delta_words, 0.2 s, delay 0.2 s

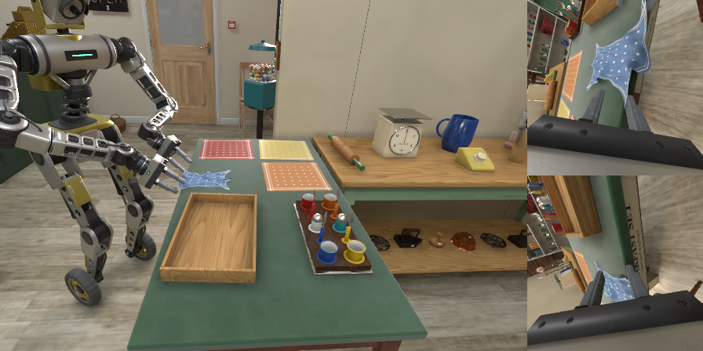R -280 515 882, 82 57 6, -57 82 -5, 39. L -294 515 1050, 78 53 -32, -58 82 -4, 38. Base. Camera 543, 2 46 89, 100 -4 0

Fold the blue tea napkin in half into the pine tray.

R left 5 down 1 near 1 close 17 L left 5 down 2 tipaway 0 close 16 B500500500
